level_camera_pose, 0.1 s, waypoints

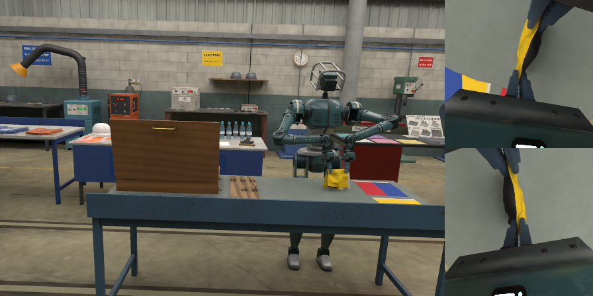R 709 554 2053, 13 95 -29, 0 -30 -96, 5. L 806 549 2046, -15 94 -31, 1 31 95, 4. Base. Camera 663, 1 20 98, 100 -3 0
R677638763513595471500470404005 L701637761485594469501531595004 B500500500

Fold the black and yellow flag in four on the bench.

R677639763514592463499463407006 L701638761485592463501538592005
